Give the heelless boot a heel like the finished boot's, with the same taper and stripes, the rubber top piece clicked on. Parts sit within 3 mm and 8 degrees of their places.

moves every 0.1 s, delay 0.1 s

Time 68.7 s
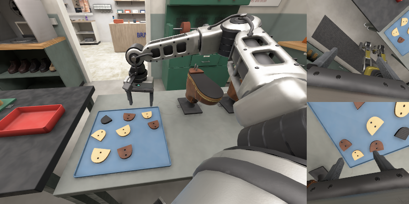C540 R482586345500600500400500500082e551514338 L393514235500600500579500561110e408481168 E462540

R467532479500475500500e462511505
R468533480500476501500e463513503
R472533483500476501500
R476530486500477500500
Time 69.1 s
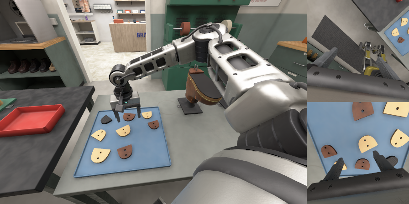C540 R468601337500600500407500464082e536520339 L393514235500600500579500561110e408481168 E462540

R483525490500481500500
R491518494500487500500
R496511497500493501500
hold
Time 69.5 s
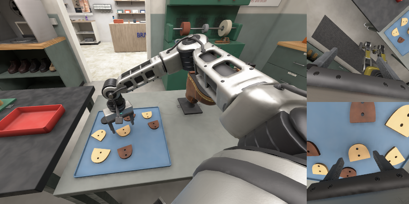C540 R463609334501600500416501446082e529524339 L393514235500600500579500561110e408481168 E462540

hold
hold
R500508500
R500516499
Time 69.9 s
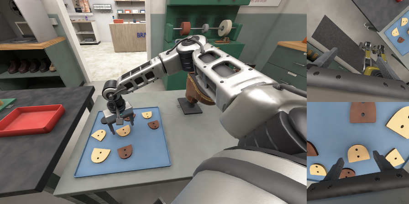C540 R463609333500600500416500445082e529525339 L393514235500600500579500561110e408481168 E462540

R500515498
R500507499
hold
hold
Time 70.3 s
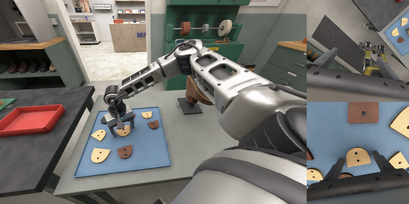C540 R463614333500600500416500445082e528528339 L393514235500600500579500561110e408481168 E462540

R500500501500500500480
hold
R500500500
R500500499500500500496
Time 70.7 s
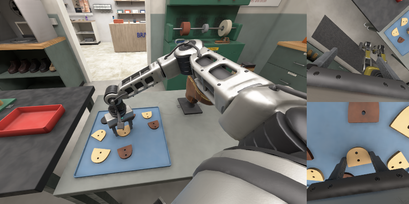C540 R463614333500600500416500445065e528528339 L393514235500600500579500561110e408481168 E462540

hold
R500500500
hold
hold
R503493502500500500490
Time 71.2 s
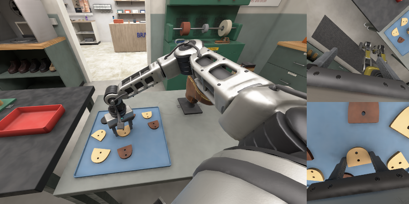C540 R463614333500600500416500445065e528528339 L393514235500600500579500561110e408481168 E462540

R507484505500501500500
R514476509500507500500
R521472513500516500500
R526469516499526500500e531481500
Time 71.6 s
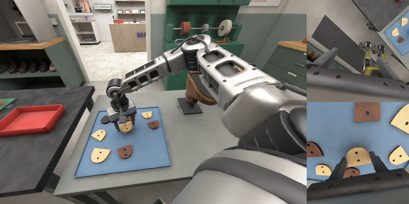C540 R468607336500600500413500451064e532525340 L393514235500600500579500561110e408481168 E462540

R528469517499534499500
R530470518500538499500
R530471518500539500500
R531471519500539500500
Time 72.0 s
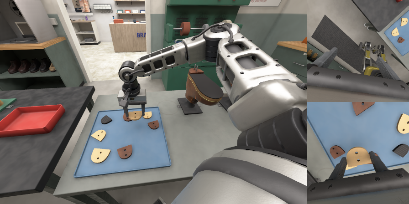C540 R481592344500600500400500507064e551517339 L393514235500600500579500561110e408481168 E462540

R531472519500540499500
R531472519500540499500e529491491
R531473519500540500500e528492490
R532474520500540500500e526495490
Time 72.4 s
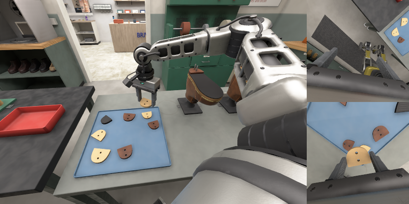C540 R495580352500600500421500562064e564513335 L393514235500600500579500561110e408481168 E462540

R532474520500540500500
R532475520500539499500
R532475520500539499500
R533476521500540500500
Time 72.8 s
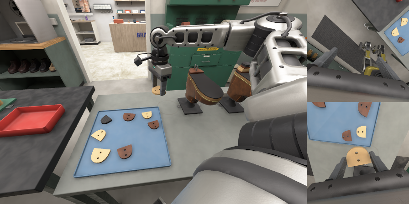C540 R507570360500600500462500593064e572513331 L393514235500600500579500561110e408481168 E462540

R534476521500540500500
R534477521500539499500e514498491
R533477521500539499500
R534478521500540499500
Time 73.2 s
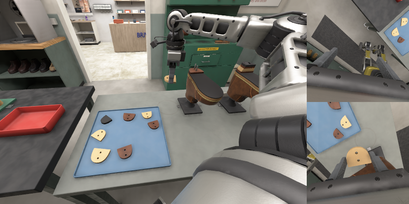C540 R522560369499600499520501598064e579513327 L393514235500600500579500561110e408481168 E462540

R535480522501540500500
R535482522501539500500
R536483523500539499500
R537485523500540499500e501495498
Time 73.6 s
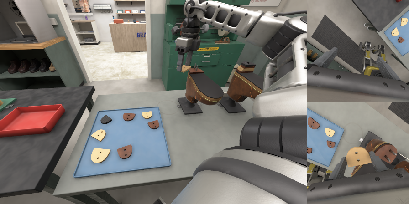C540 R537551378499600500571501570064e583514325 L393514235500600500579500561110e408481168 E462540

R536489523500539499500e499495499
R533495520500533500500e499497500
R527502517500525500500
R517505511501516499500
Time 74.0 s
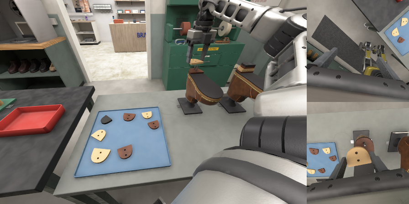C540 R552548387499600499597501524064e583512325 L393514235500600500579500561110e408481168 E462540

R508507505501509499500
R503505502500504500500
R501502501500501500500
hold
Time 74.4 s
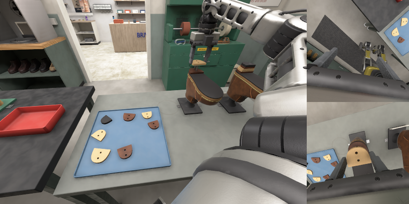C540 R555550389500600500599500512064e583513325 L393514235500600500579500561110e408481168 E462540

hold
R499503499
R499506499
R500508500
